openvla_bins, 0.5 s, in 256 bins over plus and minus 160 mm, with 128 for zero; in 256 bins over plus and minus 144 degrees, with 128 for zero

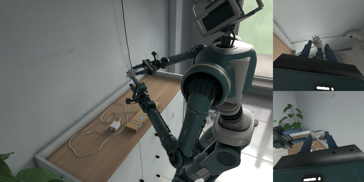R -5 -126 1213, -90 28 -34, -44 -65 62, 45. L -24 -53 1148, -42 -65 63, 25 -75 -61, 44. Base. Camera 809, -8 -86 -50

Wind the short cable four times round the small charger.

128 128 128 128 128 128 11 114 108 142 134 133 122 102 128 128 128
